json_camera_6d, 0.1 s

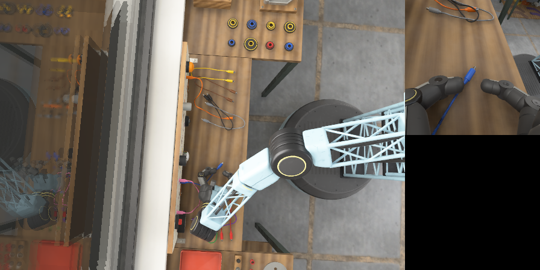R 74 152 1437, 25 -68 69, 97 22 -13, 25, tips 0 -25 158, 30 124 157, 0 23 160, -30 125 157. Base. Camera 1467, 1 -9 -100
{"arm": {"position": [0.074, 0.152, 1.437], "rotation": [0.058, -0.699, -0.713, 0.967, 0.217, -0.134], "gripper": 0.025, "thumb": [0.000, -0.025, 0.158], "index": [0.030, 0.124, 0.157], "middle": [0.000, 0.023, 0.160], "ring": [-0.030, 0.125, 0.157]}, "base": [0.000, 0.000, 0.000]}

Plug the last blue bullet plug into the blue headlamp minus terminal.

{"arm": {"position": [0.074, 0.143, 1.447], "rotation": [0.082, -0.696, -0.713, 0.959, 0.250, -0.133], "gripper": 0.025, "thumb": [0.000, -0.025, 0.158], "index": [0.030, 0.124, 0.157], "middle": [0.000, 0.023, 0.160], "ring": [-0.030, 0.124, 0.157]}, "base": [0.000, 0.000, 0.000]}
